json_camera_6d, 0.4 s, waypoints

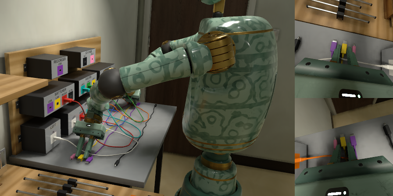R -86 26 1674, 9 52 85, 97 13 -18, 21. L -237 207 1044, -21 89 -41, -97 -13 22, 21. Base. Camera 531, 7 -95 -29
{"right": {"position": [-0.086, 0.026, 1.674], "rotation": [0.206, -0.842, 0.499, 0.975, 0.131, -0.182], "gripper": 0.021}, "left": {"position": [-0.237, 0.207, 1.044], "rotation": [-0.139, -0.444, -0.885, -0.968, -0.129, 0.217], "gripper": 0.021}, "base": [0.000, 0.000, 0.000]}

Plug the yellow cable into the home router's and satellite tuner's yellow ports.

{"right": {"position": [-0.085, 0.025, 1.687], "rotation": [0.206, -0.841, 0.499, 0.975, 0.130, -0.182], "gripper": 0.021}, "left": {"position": [-0.237, 0.208, 1.045], "rotation": [-0.140, -0.442, -0.886, -0.968, -0.125, 0.216], "gripper": 0.021}, "base": [0.000, 0.000, 0.000]}
